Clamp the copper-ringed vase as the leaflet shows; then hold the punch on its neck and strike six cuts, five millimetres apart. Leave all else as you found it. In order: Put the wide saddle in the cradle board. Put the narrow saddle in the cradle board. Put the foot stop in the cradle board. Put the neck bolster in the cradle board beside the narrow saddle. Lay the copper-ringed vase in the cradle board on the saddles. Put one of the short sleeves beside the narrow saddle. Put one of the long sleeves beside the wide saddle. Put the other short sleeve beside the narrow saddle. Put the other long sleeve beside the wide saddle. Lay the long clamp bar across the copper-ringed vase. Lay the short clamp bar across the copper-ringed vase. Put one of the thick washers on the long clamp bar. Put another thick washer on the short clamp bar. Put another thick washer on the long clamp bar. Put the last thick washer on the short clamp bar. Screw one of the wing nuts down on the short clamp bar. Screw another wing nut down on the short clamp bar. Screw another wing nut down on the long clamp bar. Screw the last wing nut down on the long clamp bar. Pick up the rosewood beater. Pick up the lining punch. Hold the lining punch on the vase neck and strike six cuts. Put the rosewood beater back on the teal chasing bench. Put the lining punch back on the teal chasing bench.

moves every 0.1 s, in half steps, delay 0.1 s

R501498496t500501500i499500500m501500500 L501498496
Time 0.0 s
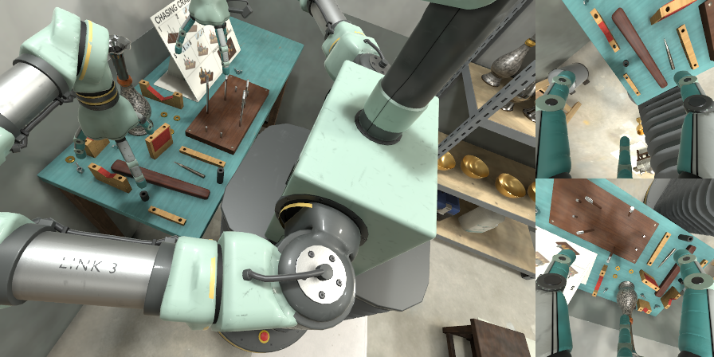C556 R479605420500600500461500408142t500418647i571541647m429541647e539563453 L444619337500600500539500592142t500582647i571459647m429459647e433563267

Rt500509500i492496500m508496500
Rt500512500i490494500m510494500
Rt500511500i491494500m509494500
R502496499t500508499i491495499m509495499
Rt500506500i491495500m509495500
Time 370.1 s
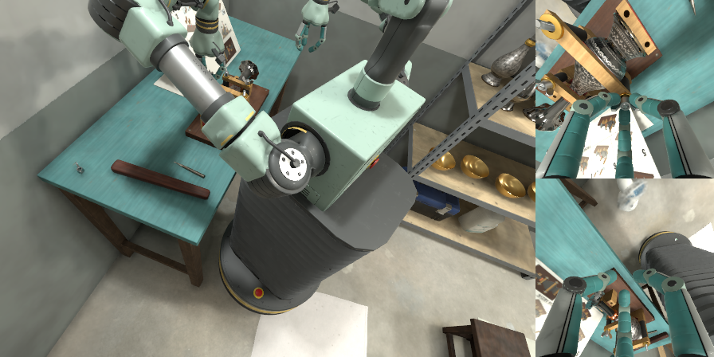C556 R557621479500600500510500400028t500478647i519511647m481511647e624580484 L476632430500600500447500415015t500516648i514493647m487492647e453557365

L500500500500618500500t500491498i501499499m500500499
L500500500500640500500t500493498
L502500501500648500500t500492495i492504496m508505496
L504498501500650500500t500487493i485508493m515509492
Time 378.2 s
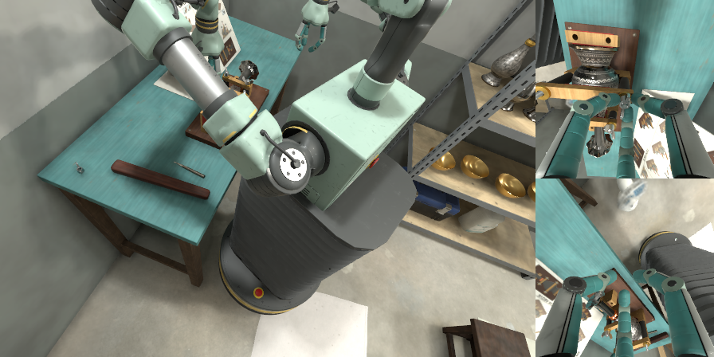C556 R557621479500600500510500400028t500478647i519511647m481511647e624580484 L476632431500600500401500484016t500519647i513492647m487497649e455553366

L502498494500646500500t500486494i481511489m522508486
L500498494500646500500t500488494i481511488m523507486
L499498496500646500500
L499498496500644500500t500490495i483513488m523504487
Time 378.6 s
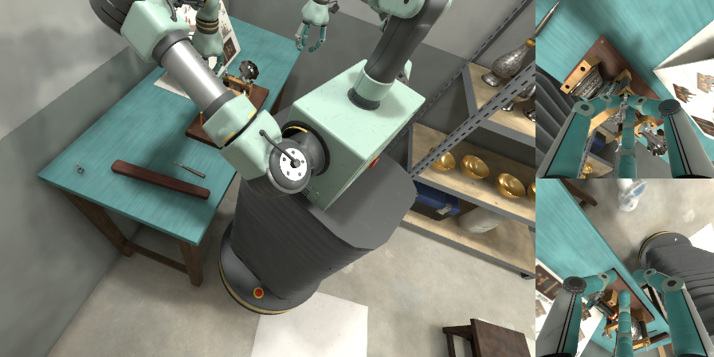C556 R557621479500600500510500400028t500478647i519511647m481511647e624580484 L476633430500600500422500563011t500514645i511492646m488501647e454554366

L499498496502644501500i483513489m524503487
L499498496502644501500
L499498498502646501500m524502488e501502502
L499498498500646500500
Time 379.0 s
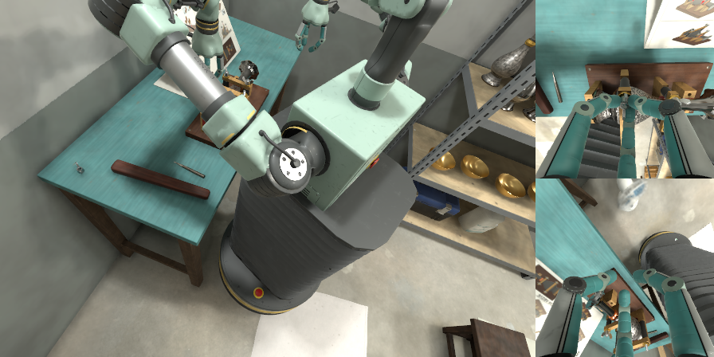C556 R557621479500600500510500400028t500478647i519511647m481511647e624580484 L476633430500600500494500600011t500514645i511492646m488501647e454555365

L499498498500646500500
L501498498500644500500
L501498498502644501500i484514488m525501487
L501498498502644501500
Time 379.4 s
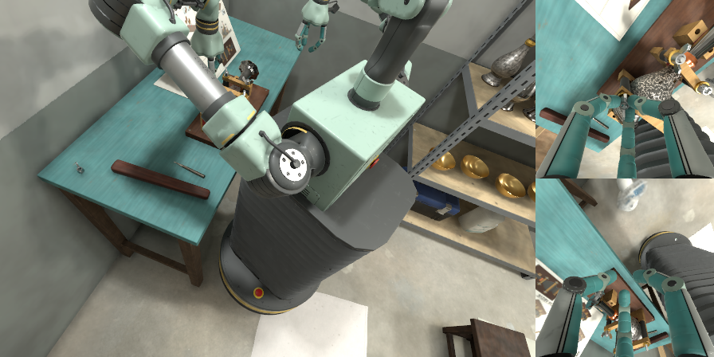C556 R557621479500600500510500400028t500478647i519511647m481511647e624580484 L476633430500600500571500571010t500513645i511491646m488501647e454555365

L501498498501646498500
L500498500500646500500
L502498501500646500500
L502498501500644500500
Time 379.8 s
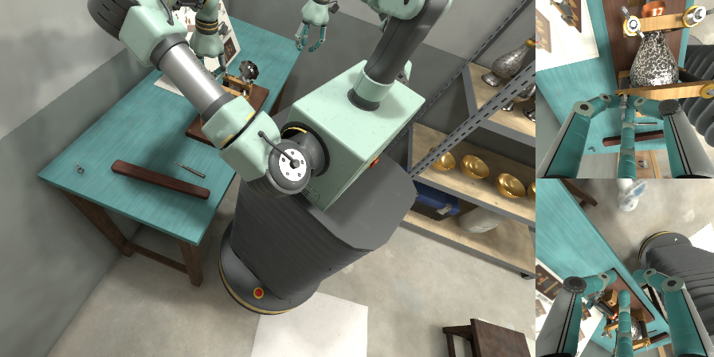C556 R557621479500600500510500400028t500478647i519511647m481511647e624580484 L475633430500600500600500494010t500513645i511492646m488500647e453556365

L502498499500644500500t500491496i484515489m526500487
L502498499501646498500
L504498499501638498500
L504498499500600500500
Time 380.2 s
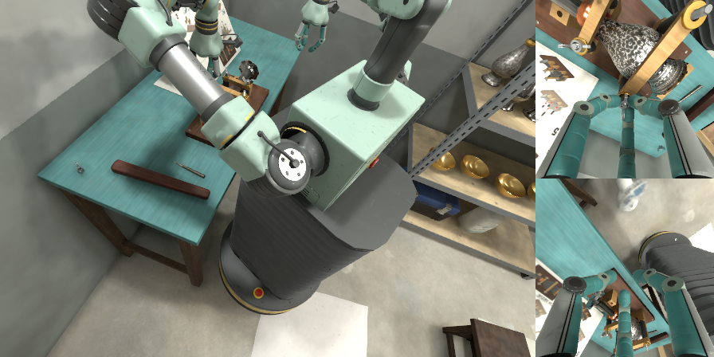C556 R557621479500600500510500400028t500478647i519511647m481511647e624581484 L475633430500600500563500422010t500513645i511492646m488500647e453556365

L504498499500554500500
hold
L505498497m526499486
hold
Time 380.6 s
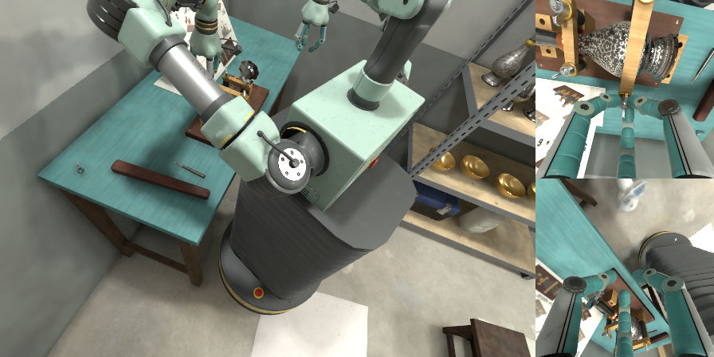C556 R557621479500600500510500400028t500478647i519511647m481511647e624581484 L475633430500600500533500406010t500513645i512492646m488500647e453557365

Lt500493496i487511492m519503490
L505492497t500498499i495504498m507500498
L505484497t500501500i501500500m499500500
L505468497t500502500i502499500m498499500
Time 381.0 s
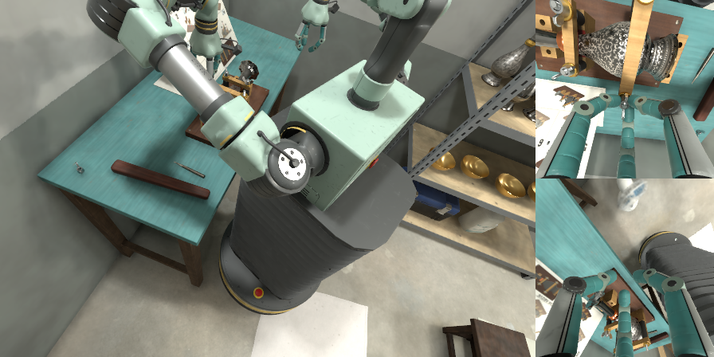C556 R557621479500600500510500400028t500478647i519511647m481511647e625580484 L475633430500600500533500406012t500514645i512492647m487500648e453557365

L505454497500496500500t500503500i503499499m498498499
L503460497500486500500t500504500i504498500m498497499
L501476498500468500500t500506501i505497500m492491499
L499492496500428500500t500504501m494491500e507492504
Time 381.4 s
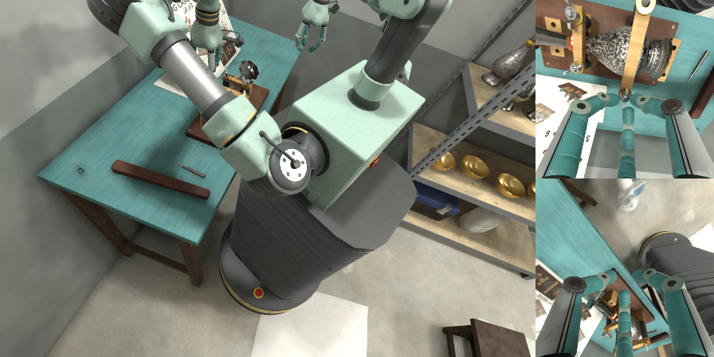C556 R557621479500600500510500400028t500478647i519511647m481511647e624580484 L476627430500600500537500407019t500518645i515490646m484498647e454554364

L499498498500390500500i503499500m497493500
L499498496500362500500t500501500
L501498496500352500500t500501500
L501498496500350500500
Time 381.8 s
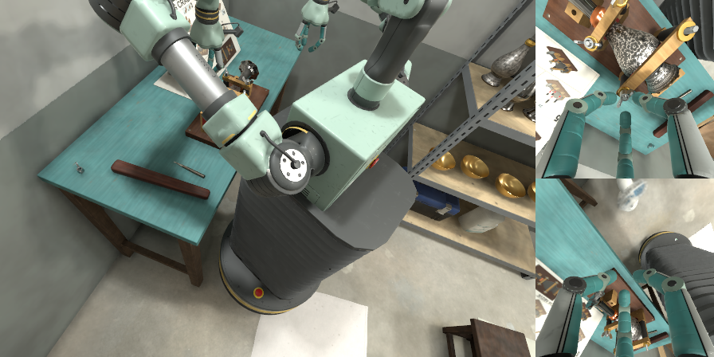C556 R557621479500600500510500400028t500478647i519511647m481511647e624580484 L476626430500600500584500446028t500521646i518489646m480490647e455552364

L501498496502350501500
L501498498502350501500
L499498496502348501500
L499498496501348498500e507494504
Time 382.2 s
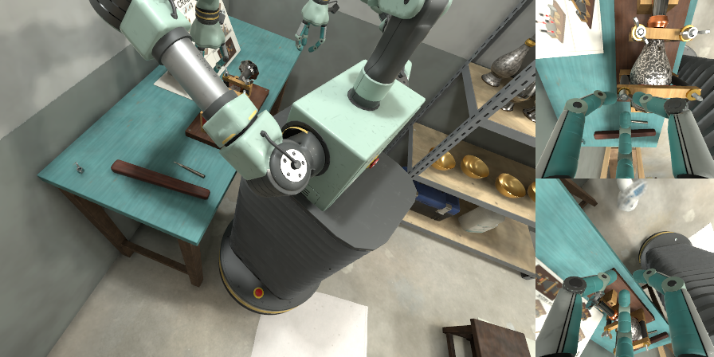C556 R557621479500600500510500400028t500478647i519511647m481511647e624580484 L476626430500600500595500530028t500522646i519489646m480490647e455552364

L501498496501348498500
L501496498500350500500
L501496498500350500500
L501498498500350500500
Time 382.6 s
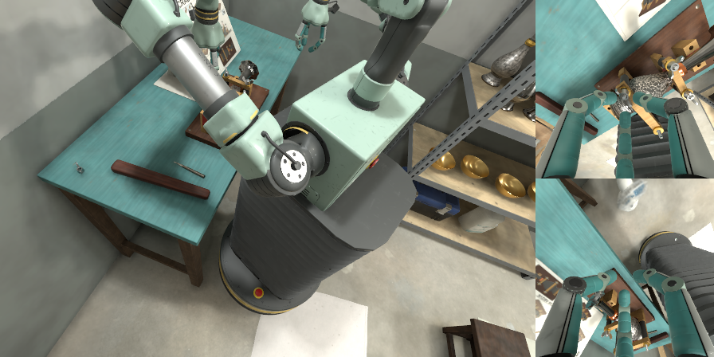C556 R557621479500600500510500400028t500478647i519511647m481511647e624581484 L476626430500600500538500593028t500522646i519489646m480490647e456550364

L501498496500350500500
L501498496500348500500
L501498496500348500500
L501498496500348500500
